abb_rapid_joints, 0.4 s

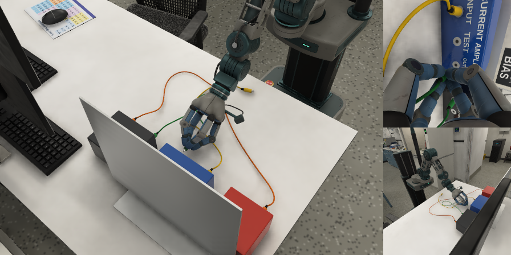R joints -11 7 33 120 1 -31 46, 780 74 53, 85 6 -53, 42 -68 60, 8, tips 0 -18 156, 9 0 157, 0 9 157, -16 0 156. Torso joints 539. Camera 1213 536 994, -41 -42 -81, -68 74 -4
MoveAbsJ [-11.4,6.8,33.4,119.6,0.8,-31.4,46.0], vmax, fine, tool0;
g_MoveTo 7.5;
Set_thumb [0.0,-17.9,155.7];
Set_index [8.9,0.0,157.5];
Set_middle [0.0,8.6,156.9];
Set_ring [-16.2,0.0,155.9];
Set_torso [539.0];

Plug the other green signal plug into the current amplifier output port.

MoveAbsJ [-11.9,6.8,36.0,115.8,1.8,-30.5,46.6], vmax, fine, tool0;
g_MoveTo 0.0;
Set_thumb [0.0,-0.9,146.7];
Set_index [-19.1,0.0,137.4];
Set_middle [0.0,-18.4,137.9];
Set_ring [9.8,0.0,140.0];
